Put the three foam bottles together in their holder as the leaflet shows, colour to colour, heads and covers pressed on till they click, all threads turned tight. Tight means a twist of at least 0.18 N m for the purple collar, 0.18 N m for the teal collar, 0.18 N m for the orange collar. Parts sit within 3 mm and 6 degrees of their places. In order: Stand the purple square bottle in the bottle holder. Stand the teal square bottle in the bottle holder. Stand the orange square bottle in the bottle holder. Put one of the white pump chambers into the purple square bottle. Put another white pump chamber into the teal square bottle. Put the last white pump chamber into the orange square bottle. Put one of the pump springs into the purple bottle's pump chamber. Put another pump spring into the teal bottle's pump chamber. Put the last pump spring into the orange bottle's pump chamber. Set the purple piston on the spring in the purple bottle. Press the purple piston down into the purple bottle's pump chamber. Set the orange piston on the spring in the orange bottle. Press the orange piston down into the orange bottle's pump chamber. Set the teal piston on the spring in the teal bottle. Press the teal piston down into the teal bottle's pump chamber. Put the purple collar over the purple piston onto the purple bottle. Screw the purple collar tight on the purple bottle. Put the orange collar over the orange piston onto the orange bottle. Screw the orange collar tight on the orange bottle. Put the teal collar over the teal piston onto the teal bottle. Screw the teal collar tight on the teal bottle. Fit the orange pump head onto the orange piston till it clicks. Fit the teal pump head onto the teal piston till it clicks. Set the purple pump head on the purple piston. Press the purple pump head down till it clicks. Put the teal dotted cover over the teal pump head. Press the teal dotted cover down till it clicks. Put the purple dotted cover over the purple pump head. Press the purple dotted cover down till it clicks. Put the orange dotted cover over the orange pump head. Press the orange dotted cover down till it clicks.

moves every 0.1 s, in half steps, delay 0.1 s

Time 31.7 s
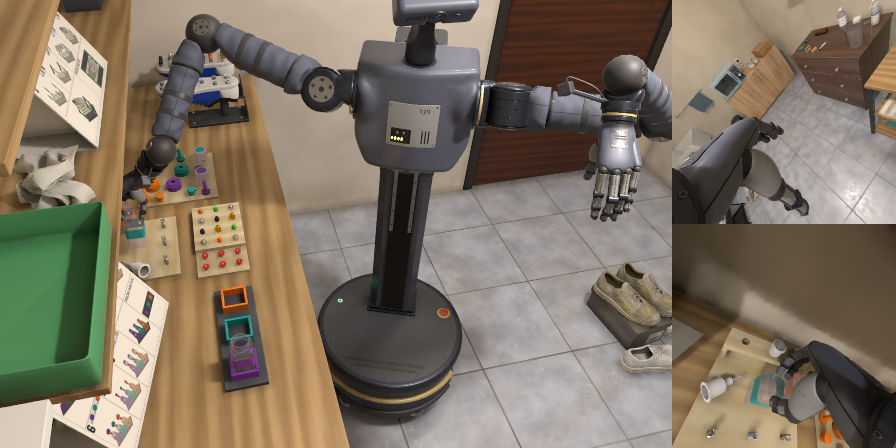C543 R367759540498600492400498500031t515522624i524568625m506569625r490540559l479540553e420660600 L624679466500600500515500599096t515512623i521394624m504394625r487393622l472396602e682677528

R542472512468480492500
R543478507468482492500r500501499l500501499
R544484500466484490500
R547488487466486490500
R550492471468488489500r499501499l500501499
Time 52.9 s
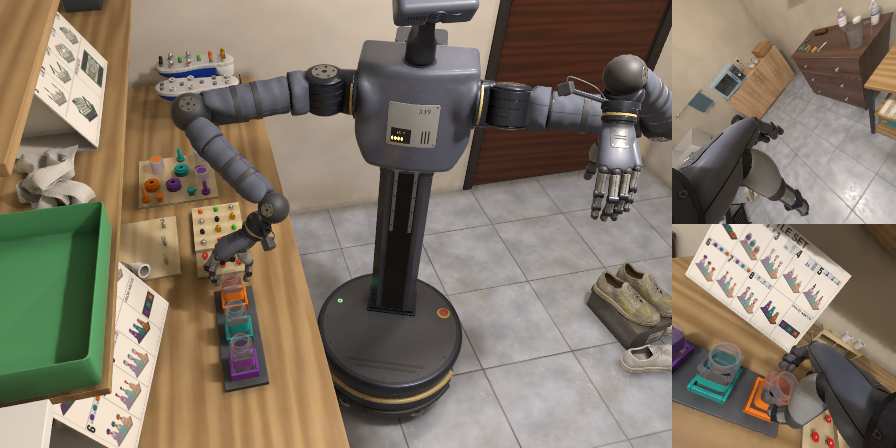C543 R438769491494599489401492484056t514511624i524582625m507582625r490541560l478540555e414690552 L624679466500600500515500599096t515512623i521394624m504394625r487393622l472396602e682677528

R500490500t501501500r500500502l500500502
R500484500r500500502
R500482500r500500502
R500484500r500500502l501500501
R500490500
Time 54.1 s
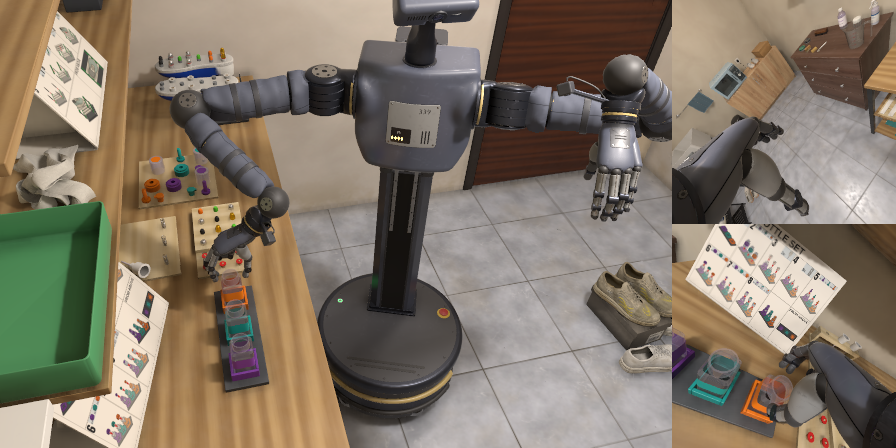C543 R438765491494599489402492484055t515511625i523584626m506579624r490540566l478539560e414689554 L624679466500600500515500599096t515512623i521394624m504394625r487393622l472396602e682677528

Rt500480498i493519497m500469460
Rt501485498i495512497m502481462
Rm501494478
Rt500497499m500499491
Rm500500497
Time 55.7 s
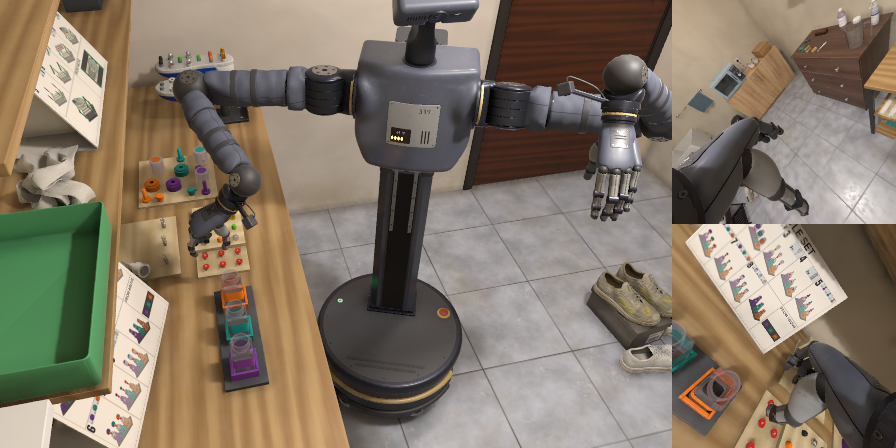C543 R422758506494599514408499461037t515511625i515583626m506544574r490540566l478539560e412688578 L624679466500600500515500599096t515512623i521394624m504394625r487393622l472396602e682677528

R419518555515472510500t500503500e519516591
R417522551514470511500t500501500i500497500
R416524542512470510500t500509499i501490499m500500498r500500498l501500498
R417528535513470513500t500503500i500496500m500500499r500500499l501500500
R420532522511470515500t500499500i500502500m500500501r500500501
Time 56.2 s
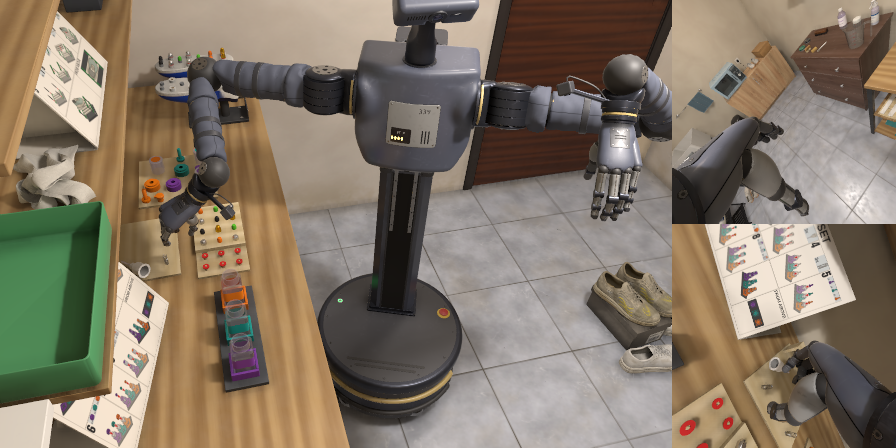C543 R399763521480595525422500438030t515515624i515577625m506544574r490540566l478539560e416690600 L624678466500600500515500599096t515512623i521394624m504394625r487393622l472396602e682677528

R425534506513472516500t500496500m500500501r500500501
R434536489513474519500i500504500
R443540471512476520500
R452544461512478520500
R470540467509484515500
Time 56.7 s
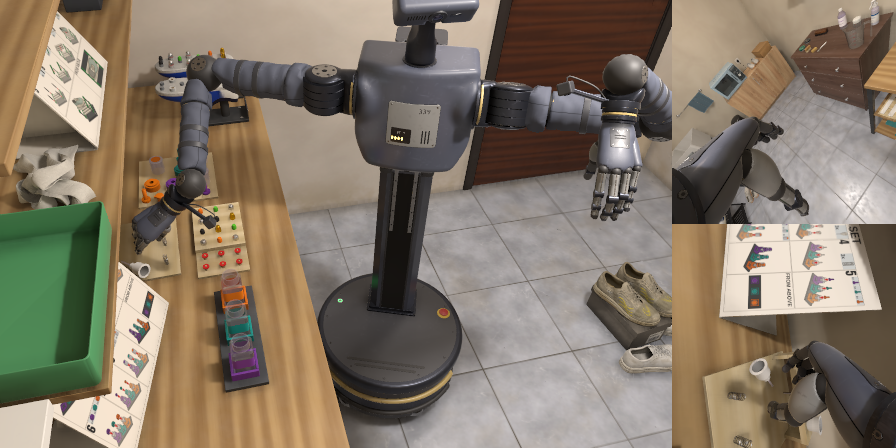C543 R378772521459586529440498420031t515515624i515579625m506544574r490540566l479539560e415689597 L624678466500600500515500599096t515512623i521394624m504394625r487393622l472396602e682677528

R487532479504492511500
R495518491
R500504497
R502498501500500500500
hold
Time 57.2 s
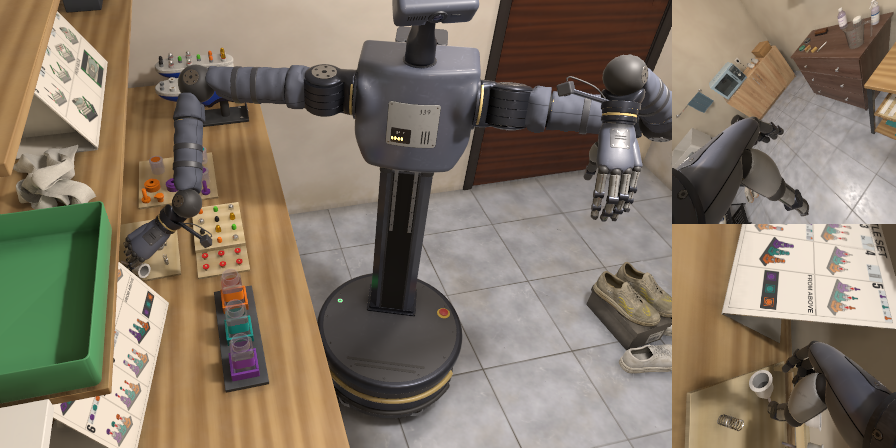C543 R374779516449581529447497415032t515515624i515579625m506544574r490540566l479539560e412689586 L624679466500600500515500599096t515512623i521394624m504394625r487393622l472396602e682677528

R500500500
R500502500
R498512499500502497500
R498522499498504496500
R498530499
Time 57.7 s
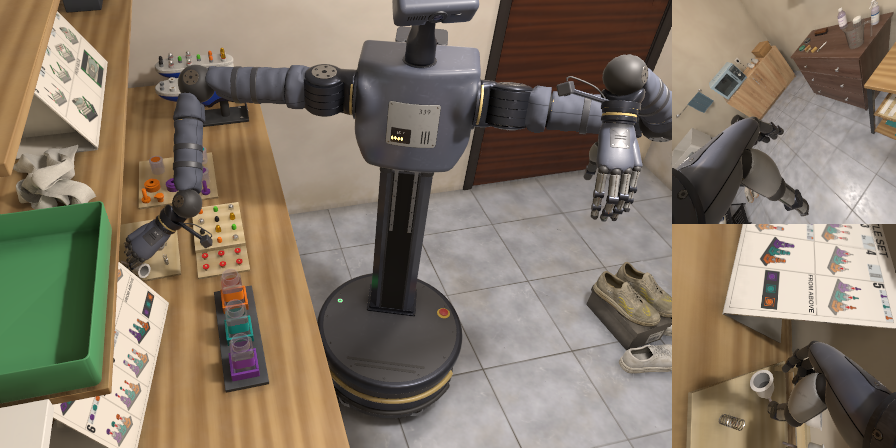C543 R374780516450582529446498416032t515515624i515579625m506544574r490540566l479539560e412689585 L624679466500600500515500599096t515512623i521394624m504394625r487393622l472396602e682677528

R501532498
R500528500
R500520500
R500510500
hold
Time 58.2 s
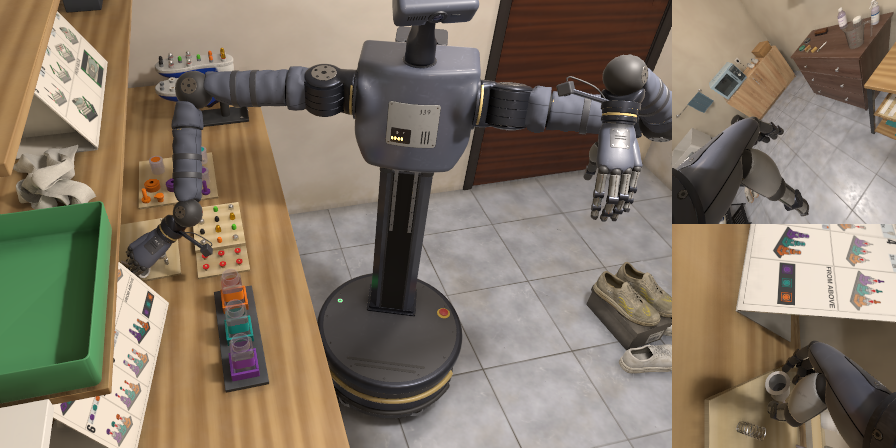C543 R373788516451582529445498416032t515515624i515579625m506544574r490540566l479539560e412690579 L624679466500600500515500599096t515512623i521394624m504394625r487393622l472396602e682677528

hold
hold
Rt500506500i500495500
hold
Ri500495500
Rt500504500i500495500
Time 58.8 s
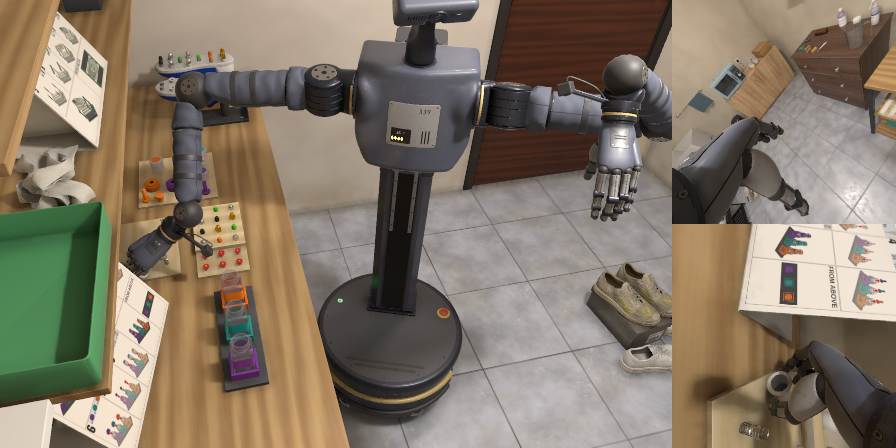C543 R373788516451582529446498416025t515519624i515575626m506543574r490540566l479539560e412690579 L624679466500600500515500599096t515512623i521394624m504394625r487393622l472396602e682677528

Rt500504500i500495500
Ri500495500
Rt500504500i500495500
Rt500504500i500494500
Rt500501500i500498500
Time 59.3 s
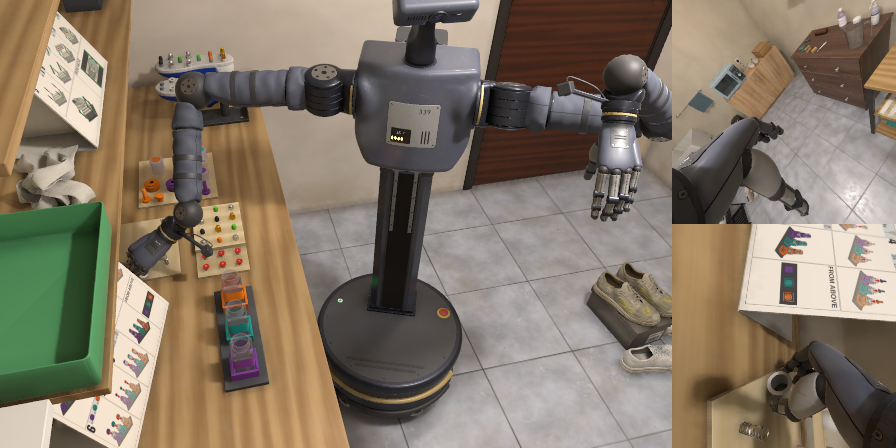C543 R373788516451582529446498416018t515523624i515569626m506543574r490540566l479539560e412690579 L624679466500600500515500599096t515512623i521394624m504394625r487393622l472396602e682677528

Rt500506499i500493498m500500499r500500499l500500499
Rt501511497i501488496m500500497r500500497l500500497
Rt501515497i502486496l501500497
R500492500t501514496m500500497r500500497
R500478500t501515496i502486496m500500497r500500497l501501497
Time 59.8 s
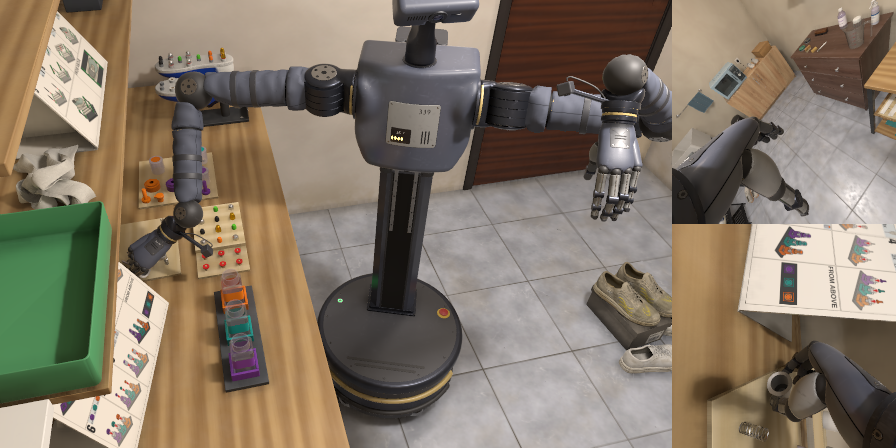C543 R373788516451582529446498416016t515524624i515567625m506543571r490540563l479539557e412690579 L624679466500600500515500599096t515512623i521394624m504394625r487393622l472396602e682677528

R506462502498500499500m500500497
R512452505497498495500m500500497r500500497l500500498
R525438508492492491500m500500497r500501497l500500498e511486569 Le499500502
R543426514487486484500
R556418517487484479500m500500497r500501497l500501498
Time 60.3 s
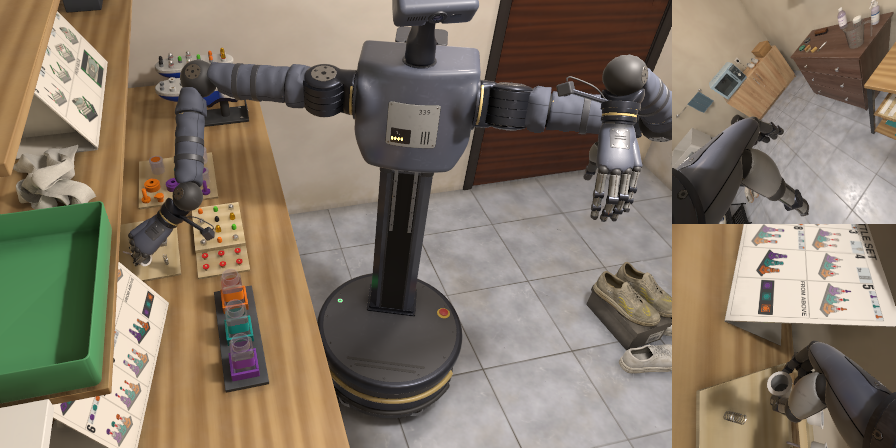C543 R378775517455586524449497414016t515525624i515567625m506544567r490540559l479540554e413688590 L624679466500600500515500599096t515512623i521394624m504394625r487393622l472396602e682677528

R564416511484482476500
R569420505483480473500
R572426497485478472500m500501498r500501499l500501499e532484562
R574432486487478471500e522488539
R576438477490478468500e513488521
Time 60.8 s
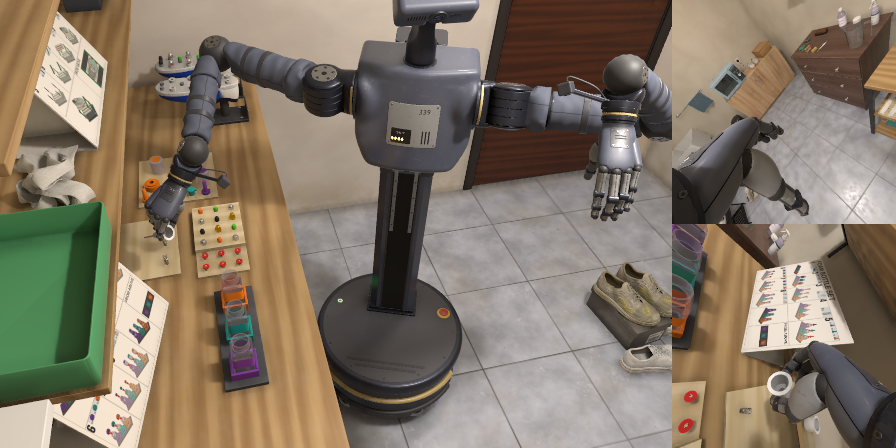C543 R397754518474596504464494407016t515525624i515567625m506544563r490541557l478541552e422683613 L624679466500600500515500599096t515512623i521394624m504394625r487393622l472396602e682677528

R578446466491478470500r499501499l500501499
R578454456496480471500
R576462446497480469500
R575470437499480470500
R570474431499480473500
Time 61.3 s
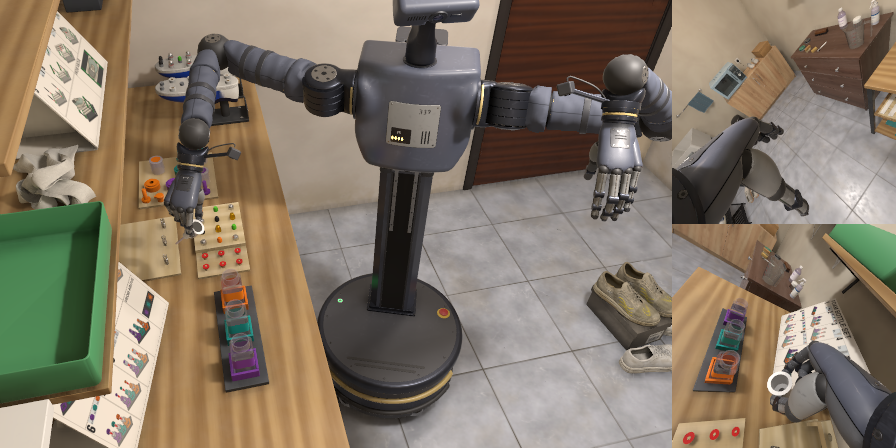C543 R419741505502600495482496402016t515525624i515567625m506545563r490542556l478542551e421681612 L624679466500600500515500599096t515512623i521394624m504394625r487393622l472396602e682676528

R565478424499482473500
R560484418500486472500
R557490412502486473500
R548492407502488473500
R541496404500492472500
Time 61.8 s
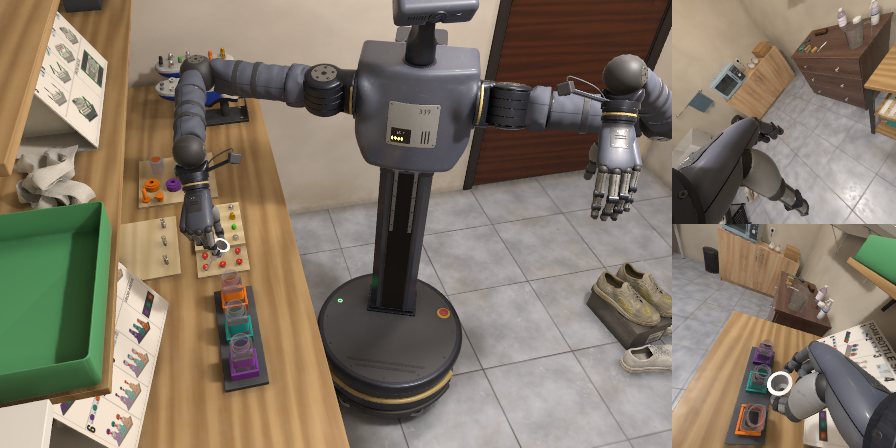C543 R437736483528596498497499400016t515525624i515567625m506545563r490542556l478542551e413685590 L624678466500600500515500599096t515512623i521394624m504394625r487393622l472396602e682676528

R535500402500494472500
R529504402500498472500
R523506400499500470500e509516401
R517508397499502470500e516518405
R512512398497504472500e524526405
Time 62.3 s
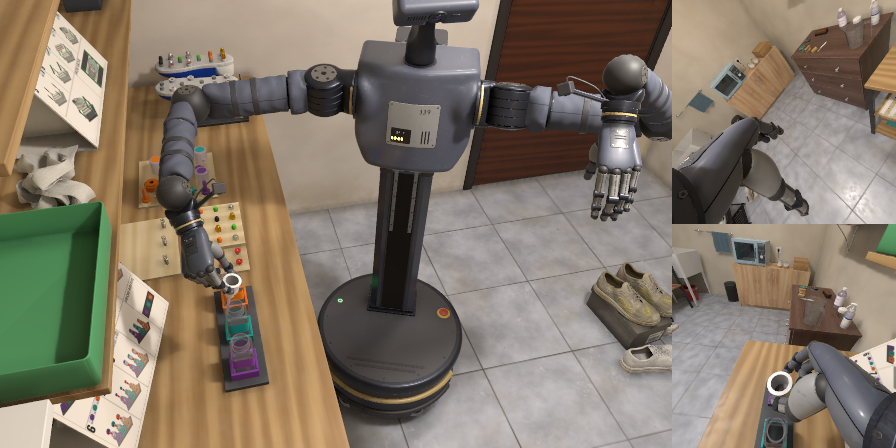C543 R446736455554584500501499400016t515525624i515567625m506545563r490542556l478542551e412690562 L624679466500600500515500599096t515512623i521394624m504394625r487393622l472396602e682677528

R506520404497506472500e530534410
R502522422499506476500
R501524449498506483500
R499518473
R499508492498502499500
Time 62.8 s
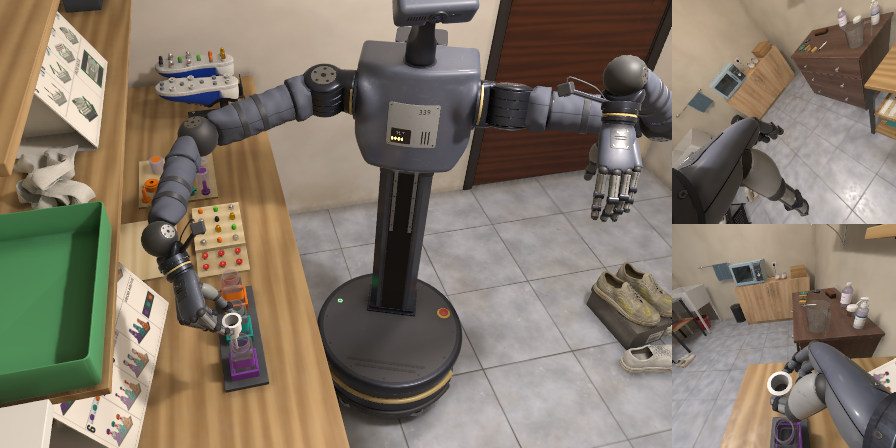C543 R448741434570571496496498400016t515525624i515567625m506545563r490542556l478542551e420698540 L624679466500600500515500599096t515512623i521394624m504394625r487393622l472396602e682676528

hold
R499500502
hold
R498500509
R499502523
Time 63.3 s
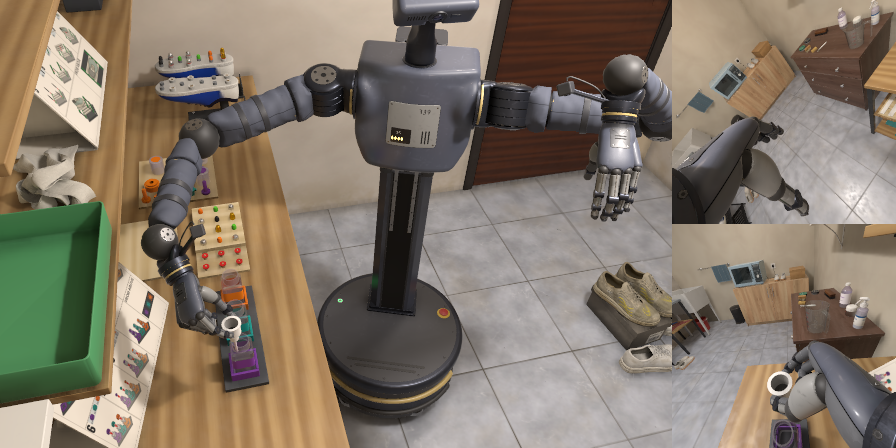C543 R448741434570571496496498400016t515525624i515567625m506545563r490542556l478542551e420699539 L624679466500600500515500599096t515512623i521394624m504394625r487393622l472396602e682676528

R501502537
R501504545499500502500t500514497r500501500
R501508537
R501514521
R501528508
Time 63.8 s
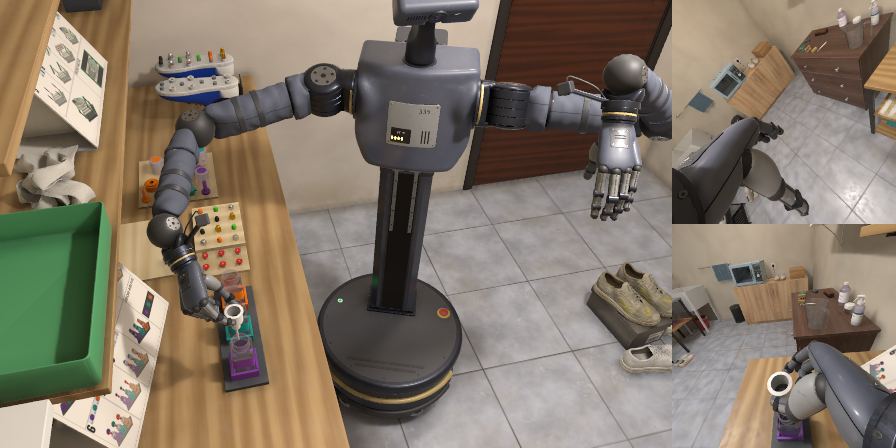C543 R448743443570572495496497400016t514524624i515567625m506545563r490543556l478542551e417698548 L624678466500600500515500599096t515512623i521394624m504394625r487393622l472396602e682676528

R499544502
R500552500
R500554500e506514489
R500548500e506512489
R500536500e506518492
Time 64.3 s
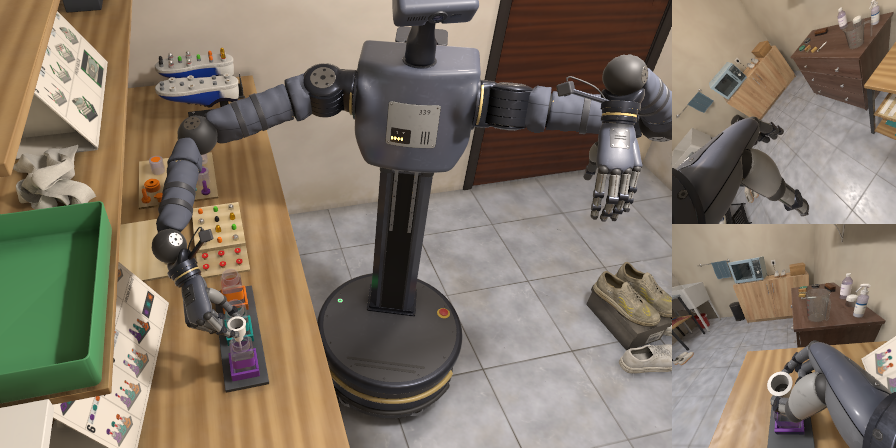C543 R448755444570572495496497400016t514524624i515567625m506545563r490543556l478542551e417703547 L624679466500600500515500599096t515512623i521394624m504394625r487393622l472396602e682677528

R500528500e505514497
R500522500
R500514500
hold
hold
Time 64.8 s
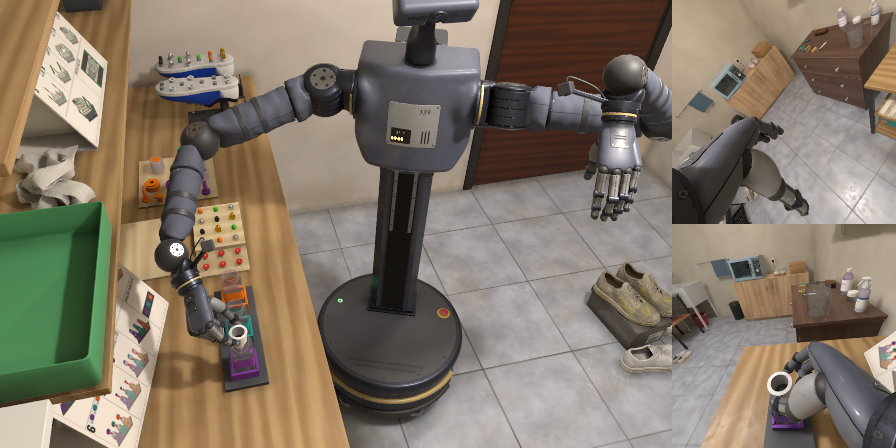C543 R448761444570571495496497400016t515524624i515567625m506545563r490543556l478542551e419706546 L624679466500600500515500599096t515512623i521394624m504394625r487393622l472396602e682676528

R500508500
R500516500
R499520502
R499520502
R500510500
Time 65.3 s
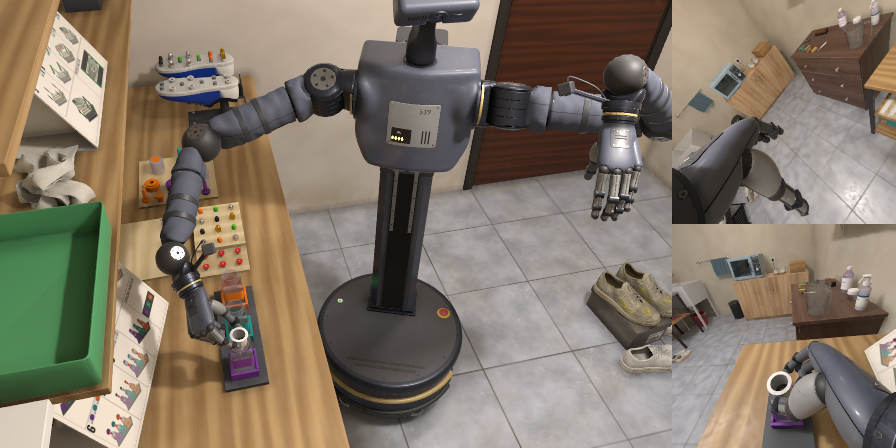C543 R448764444570572495496498400016t515524624i515567625m506545563r490543556l478542551e419707545 L624679466500600500515500599096t515512623i521394624m504394625r487393622l472396602e682677528

hold
hold
Rt500507499i501493499
Rt501500500i500499500
Rt500499500i500501500
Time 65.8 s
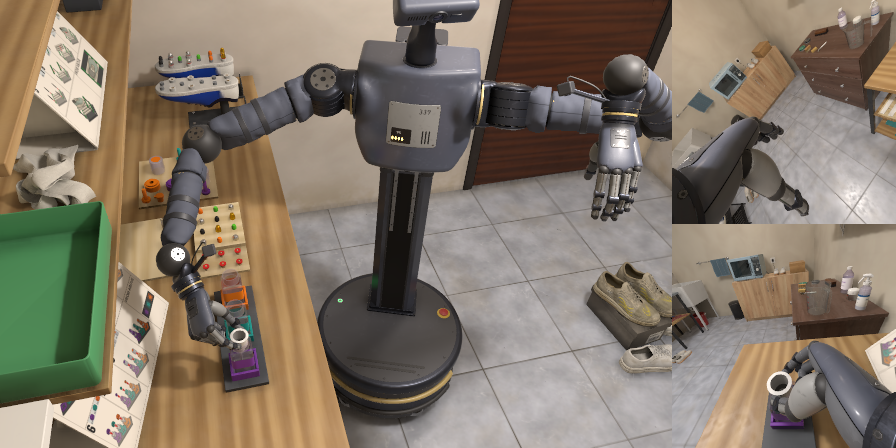C543 R448765444570571495496497400017t515524624i515567625m506545563r490543556l478542551e420708545 L624679466500600500515500599096t515512623i521394624m504394625r487393622l472396602e682676528

Rt500497500i500503500
Rt500496500i500504500
R500502500t500492500i500509500m500499503r500499502l500499501
Ri500511500m500499506r500497503l501497503
Rr500499505l500499504
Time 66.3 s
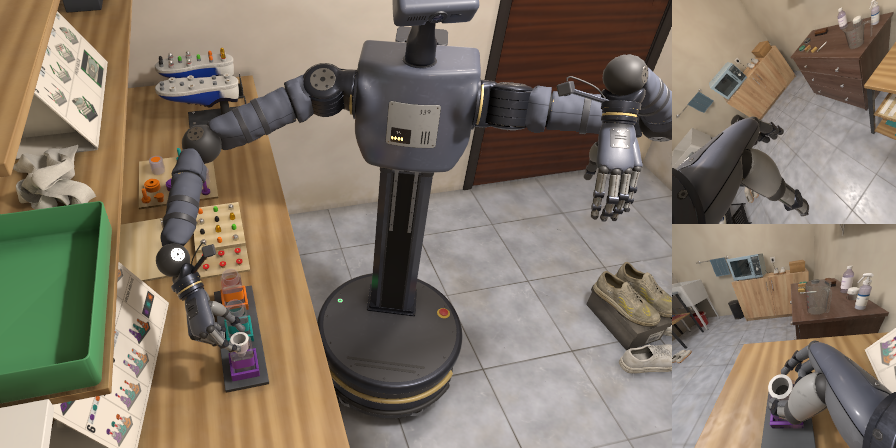C543 R448765444570572495496497400027t515517624i515575625m506544564r490542557l478541551e419708545 L624679466500600500515500599096t515512623i521394624m504394625r487393622l472396602e682677528

Ri500502500m500500506r500499503l501498504
Rm500500506r500500502l501499506
R500492500r500501504l501499504
R500482500m500500503r500501504
R500480500l500500502
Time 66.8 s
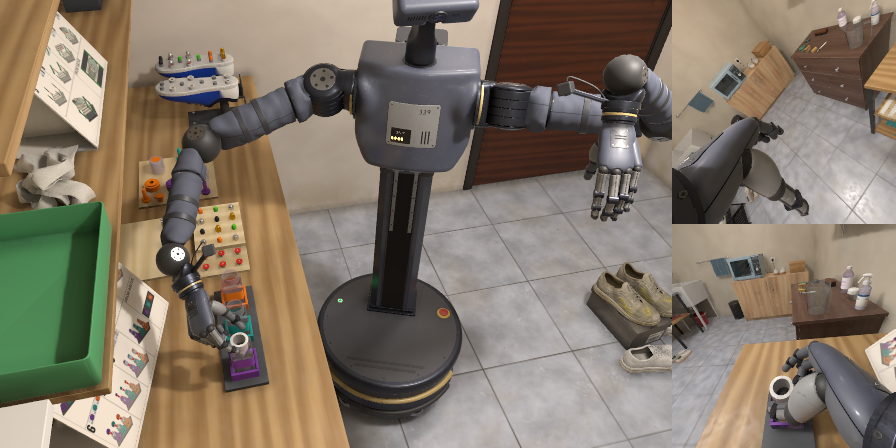C543 R448764444570572495496497400032t515514624i515579625m506543573r490541563l479539558e419708545 L624679466500600500515500599096t515512623i521394624m504394625r487393622l472396602e682676528

Rr500500502
Rr500499501
hold
Rr500499501
hold
Re503516505
Re505528509
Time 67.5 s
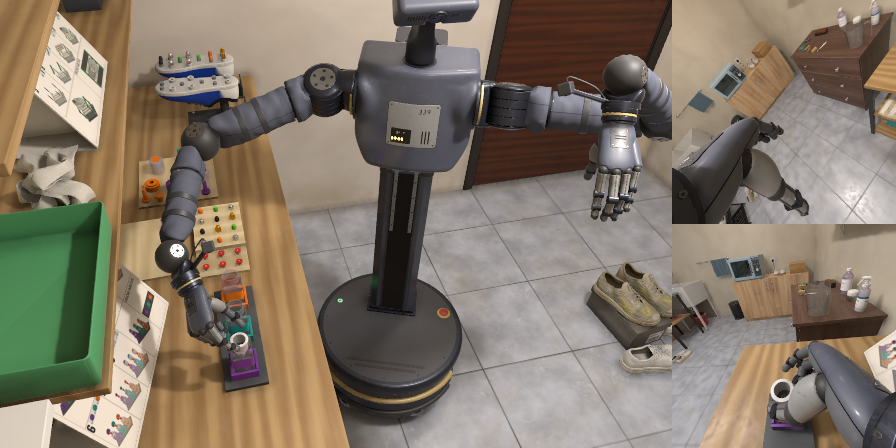C543 R448762444570572495496497400032t515514624i515579625m506543574r490541566l478539560e419706546 L624679466500600500515500599096t515512623i521394624m504394625r487393622l472396602e682676528

Re506532508
Re508532506
Re511534506
Re512534505
Re513534503
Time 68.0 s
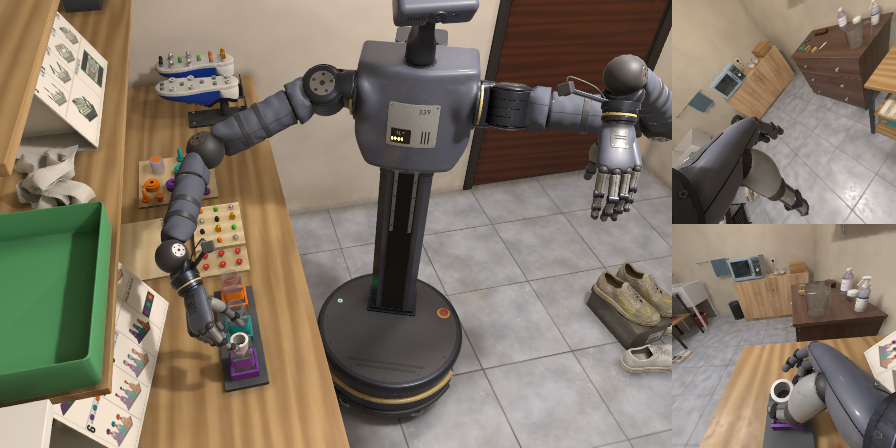C543 R448762444570572495496497400032t515514624i515579625m506543574r490540566l478539560e421715548 L624678466500600500515500599096t515512623i521394624m504394625r487393622l472396602e682676528

Re516538503
Re517538501
Re518536500
Re523538498
Re527540496
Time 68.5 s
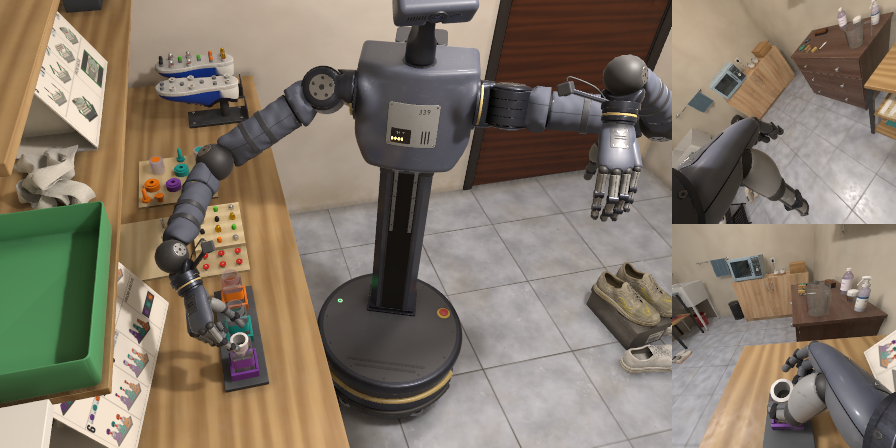C543 R448762444570572495496497400032t515514624i515579625m506543574r490540566l478539560e425725549 L624679466500600500515500599096t515512623i521394624m504394625r487393622l472396602e682677528

Re528540495
Re524532493
hold
hold
hold
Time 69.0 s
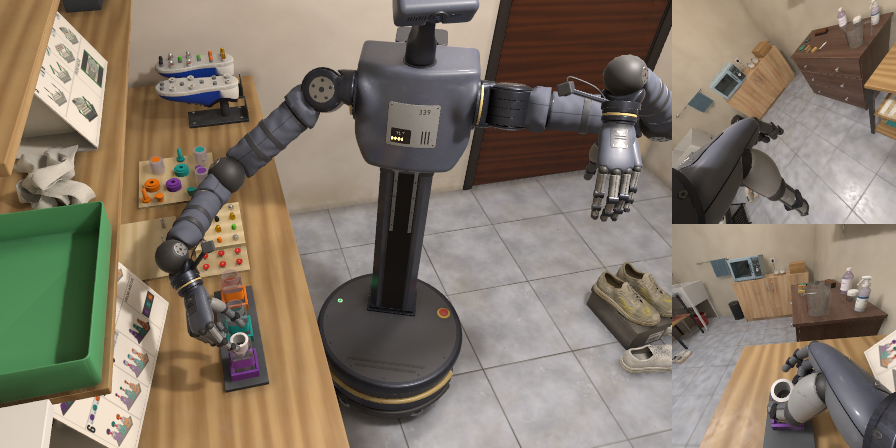C543 R448762444570571495496497400032t515514624i515579625m506543574r490540566l478539560e431733548 L624679466500600500515500599096t515512623i521394624m504394625r487393622l472396602e682677528

R495482509501500506500
R488466524501500511500
R476466548501502521500
R463476570500504531500
R454486581501502537500
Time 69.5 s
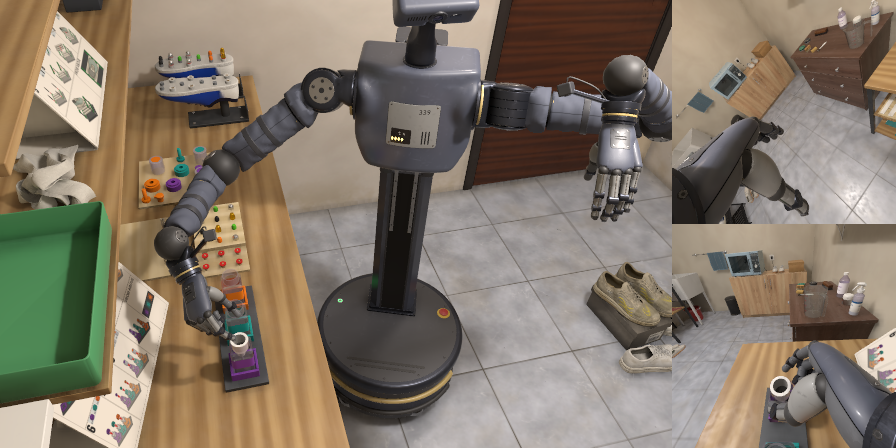C543 R445757449563578495495498400032t515514624i515579625m506543574r490540566l478539560e426730554 L624679466500600500515500599096t515512623i521394624m504394625r487393622l472396602e682677528

R451492581501502537500
R448498579502502535500
R447500573503502534500
R460500555502502525500
R471500535502500517500
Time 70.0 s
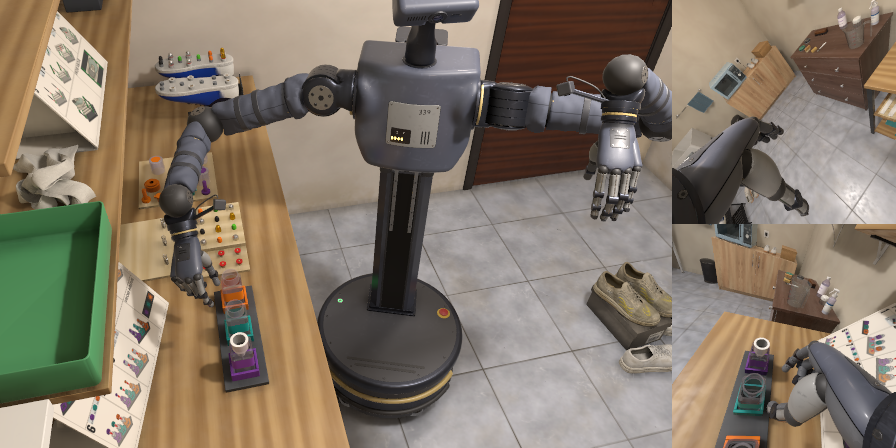C543 R432756469535593495493497400032t515514624i515579625m506543574r490540566l478539560e415711577 L624679466500600500515500599096t515512623i521394624m504394625r487393622l472396602e682677528

R476500526501500514500
R477500525503502513500
R482500524501500511500e498470519
R478500526500500513500
R457502545502502523500
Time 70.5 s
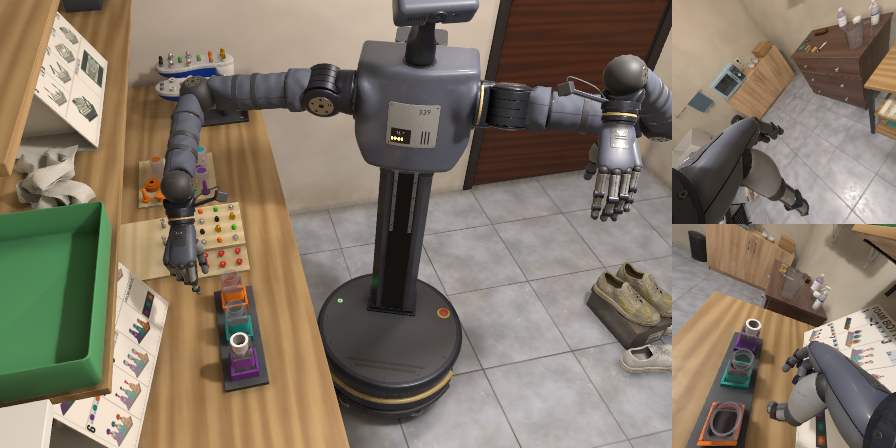C543 R423756479519598495493497400032t515514624i515579625m506543574r490540566l478539560e413696584 L624679466500600500515500599096t515512623i521394624m504394625r487393622l472396602e682677528

R434500565503502534500
R423500574503504537500
R422500573503504537500
R421500567503502537500e528528551
R419500563505502535500e526518547
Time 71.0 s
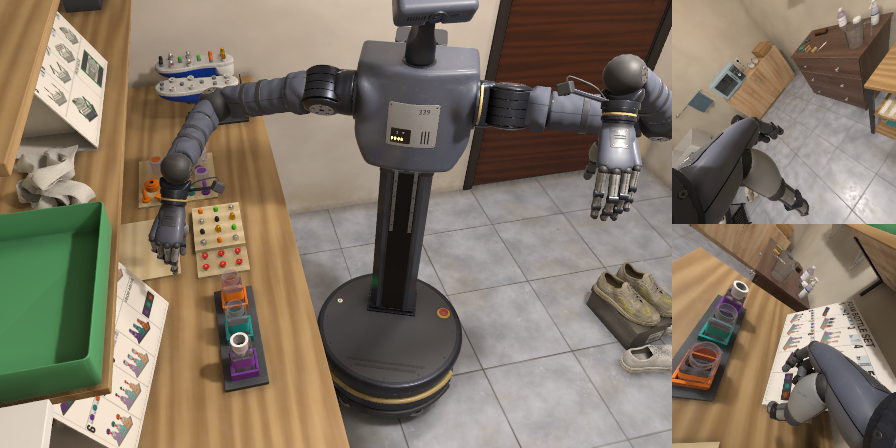C543 R405756496490599497491497400032t515514624i515579625m506543574r490540566l478539560e420713600 L624678466500600500515500599096t515512623i521394624m504394625r487393622l472396602e682677528

R418500562505504535500e525516542
R416500561505504535500
R416498558504502532500
R414498556504502532500
R411500554504502532500
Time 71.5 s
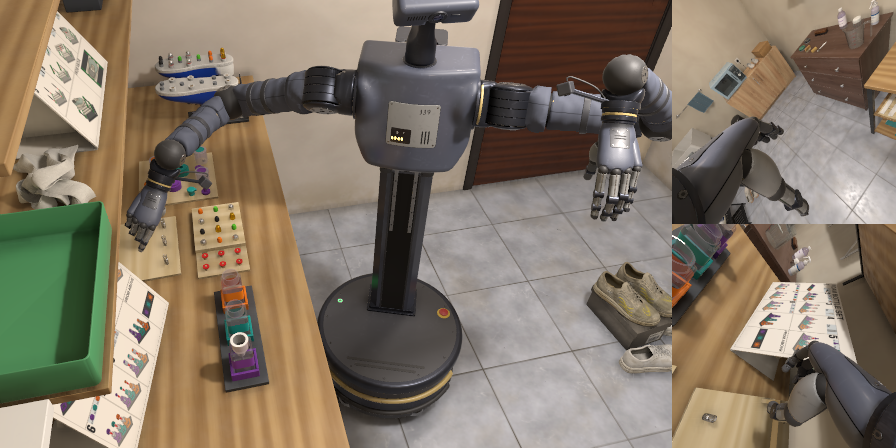C543 R381755513459591502490497401032t515514624i515579625m506543574r490540566l478539560e427718611 L624679466500600500515500599096t515512623i521394624m504394625r487393622l472396602e682677528

R411502551503502531500
R411504551503504531500e510500516
R411506548504504529500
R413512545504502529500
R420520540504502527500
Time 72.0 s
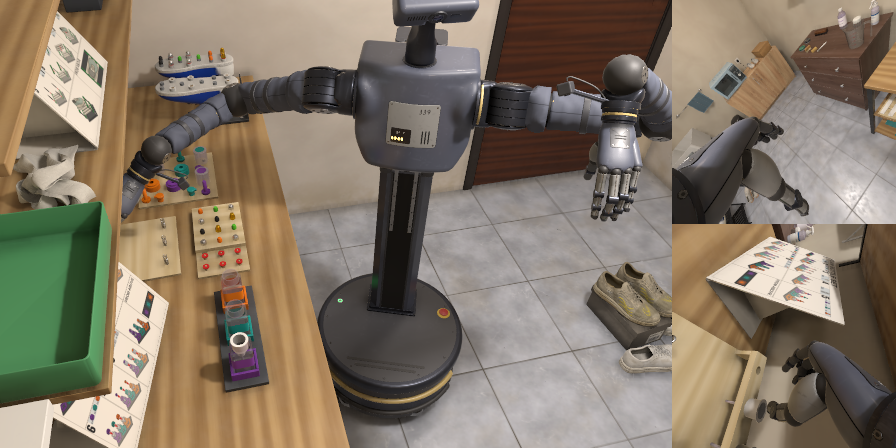C543 R356755528435576506488498401032t515514624i515579625m506543574r490540566l478539560e431719616 L624679466500600500515500599096t515512623i521394624m504394625r487393622l472396602e682677528

R446528528502502517500
R470528514501500508500
R488518505501500506500
R497504500500500503500
hold
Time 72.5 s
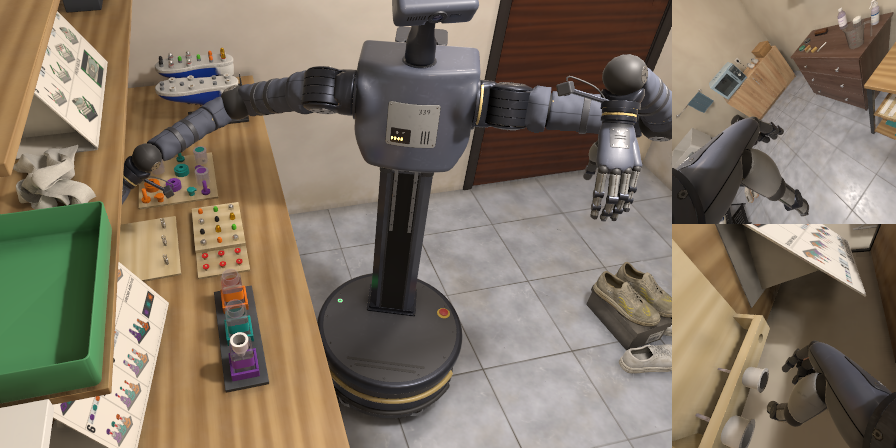C543 R342761535425565508487498401032t515514624i515579625m506543574r490540566l478539560e431720615 L624678466500600500515500599096t515512623i521394624m504394625r487393622l472396602e682677528

hold
R503512500
R506526499
R504532501
R503532500
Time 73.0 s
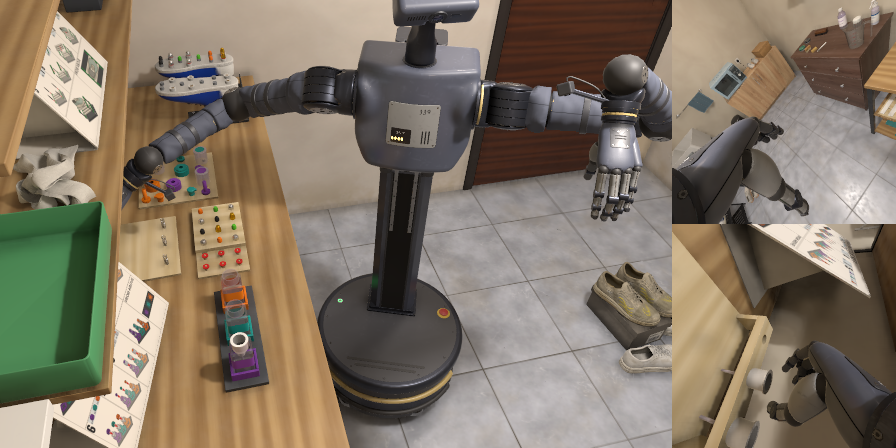C543 R343764535425565509487498401032t515514624i515579625m506543574r490540566l478539560e432722614 L624679466500600500515500599096t515512623i521394624m504394625r487393622l472396602e682677528

R500528500
R500522500
hold
hold
hold
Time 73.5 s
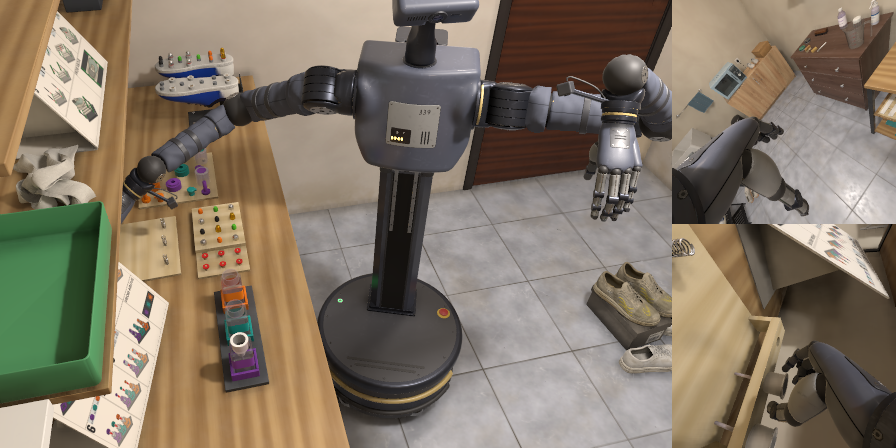C543 R343770535425565509487498401032t515514624i515579625m506543574r490540566l478539560e433725613 L624679466500600500515500599096t515512623i521394624m504394625r487393622l472396602e682677528

R500500500
Rt500504500i500496500
Rt500505500i500495500
Ri500495500
Rt500504500i500495500
Rt500504500i500495500
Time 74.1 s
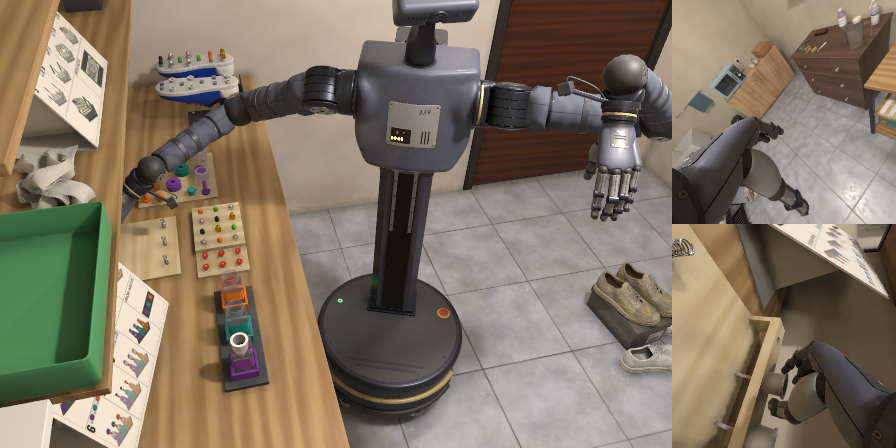C543 R343770535425565508487498401026t516518624i515575625m506543574r490540566l478539560e432725613 L624679466500600500515500599096t515512623i521394624m504394625r487393622l472396602e682677528

Rt500504500i500495500
Rt499504500i499495500
Rt499504500i499495500
Rt500504500i500499500
Rt500503499i501495499l501500499
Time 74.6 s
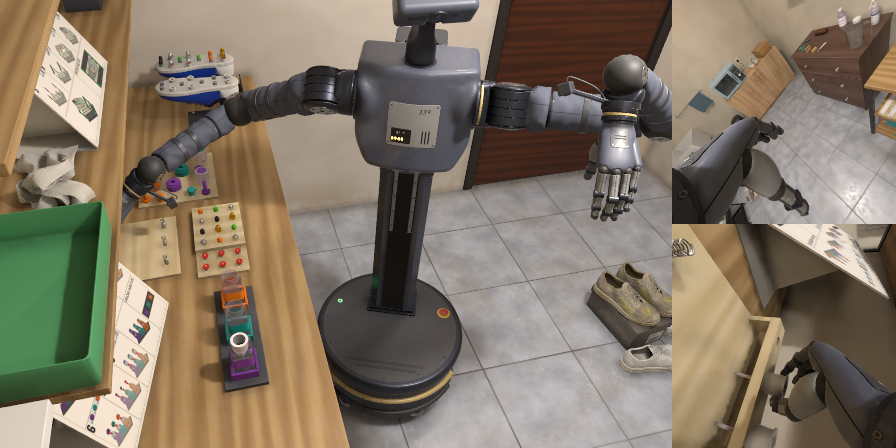C543 R343770535425565508487498401018t515523625i514569626m506543574r490540566l478539560e432725613 L624679466500600500515500599096t515512623i521394624m504394625r487393622l472396602e682677528

Rt501507498i502491497m500500497r500500497l501501498
Rt501509498i502488497l501500497
R500498500t500510498i501489497m500500497r500500497l501500497
R500484500t500511498i501489498m500500497r500500497l501500497
R502470501m500500497r500500497
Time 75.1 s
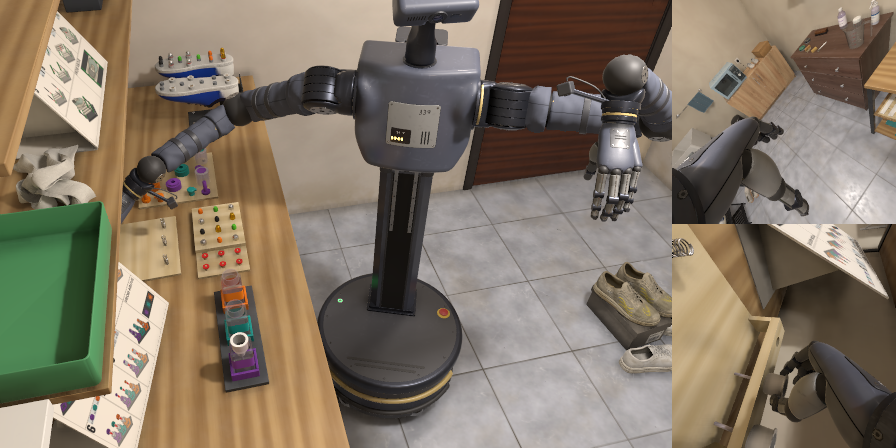C543 R343770534425565508487498401016t515524624i515567625m506543571r490540563l479539557e432725613 L624679466500600500515500599096t515512623i521394624m504394625r487393622l472396602e682677528

R502462501i501489497m500500497r500500497l500500498
R500460500m500500497r500500497l500500498
R500460500m500500497l500500498
R500460500m500500497r500501497l500501498
R500460500
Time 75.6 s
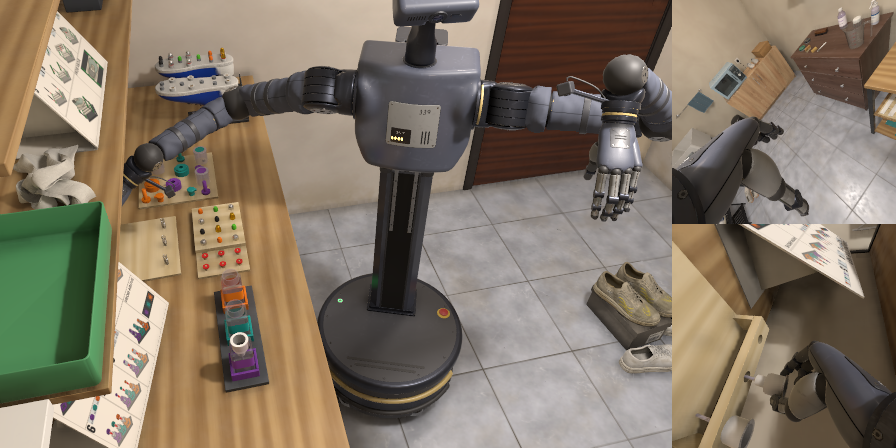C543 R343761535425565508487498401016t515524624i515567625m507544566r490540559l479539553e431721615 L624679466500600500515500599096t515512623i521394624m504394625r487393622l472396602e682677528

R501460498t501511497m500501498l500501499e500498500
R511462493502500504500e508518496
R527466483501498508500m500501498r499501499l500501499e511524499
R549474465501496514500e518532500
R569480451502494520500
